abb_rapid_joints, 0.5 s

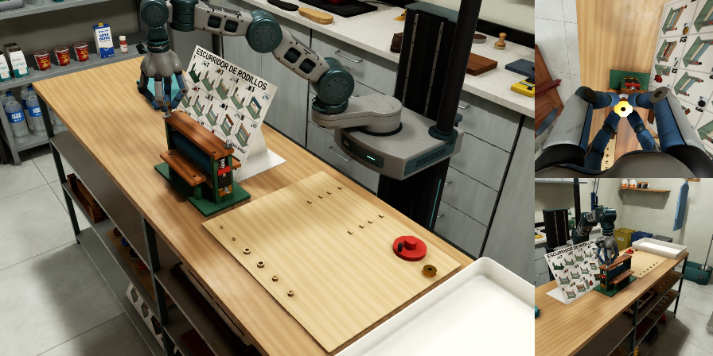R joints 24 1 44 39 0 98 -166, 656 -267 217, 0 0 -100, -79 62 0, 25, tips 0 -23 156, 22 0 156, 0 21 156, -22 0 156. Torso joints 589. Base. Camera 1209 986 875, -48 -67 -56, -81 59 0
MoveAbsJ [23.5,0.8,43.8,38.7,-0.4,97.5,-165.9], vmax, fine, tool0;
g_MoveTo 24.6;
Set_thumb [0.0,-22.8,156.2];
Set_index [21.6,0.0,156.0];
Set_middle [0.0,20.8,155.6];
Set_ring [-21.8,0.0,155.7];
Set_torso [589.5];
Set_base [0.0,0.0,0.0];

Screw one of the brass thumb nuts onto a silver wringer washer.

MoveAbsJ [23.5,1.0,42.3,43.6,-0.8,94.1,-165.6], vmax, fine, tool0;
g_MoveTo 10.0;
Set_thumb [0.0,-15.4,153.3];
Set_index [9.5,0.0,150.9];
Set_middle [0.0,9.9,150.5];
Set_ring [-9.9,0.0,150.4];
